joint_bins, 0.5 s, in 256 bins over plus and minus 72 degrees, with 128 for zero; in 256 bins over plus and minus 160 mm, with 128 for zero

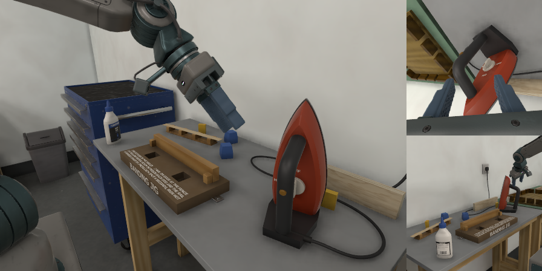R joints 55 -16 38 121 -22 42 13, 448 -158 233, 35 -52 -78, 35 85 -40, 54. Torso joints 401. Base. Camera 159 -467 364, 56 76 -34, 80 -60 -2

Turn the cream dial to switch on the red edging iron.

134 129 140 138 96 110 131 125 128 128 128 128
